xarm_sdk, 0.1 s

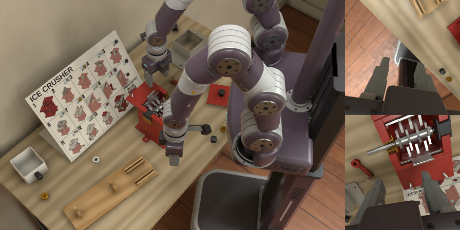R 411 -97 219, 3 -2 -100, 63 78 0, 62. L 291 211 243, 0 0 -100, 10 -100 0, 44. Base. Camera 186 820 1364, 10 -55 -83, -98 -18 0
right.set_servo_cartesian([411.3, -97.1, 219.1, 179.9, 1.8, 141.0])
right.set_gripper_position(559)
left.set_servo_cartesian([290.8, 211.1, 242.6, 179.9, -0.1, 5.7])
left.set_gripper_position(394)
base.move(0.0, 0.0, 0.0)

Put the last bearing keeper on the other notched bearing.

right.set_servo_cartesian([413.0, -155.4, 211.1, 180.1, 3.5, 134.5])
left.set_servo_cartesian([291.2, 211.1, 242.5, 180.0, -0.1, 5.7])
base.move(0.1, -0.1, 0.0)
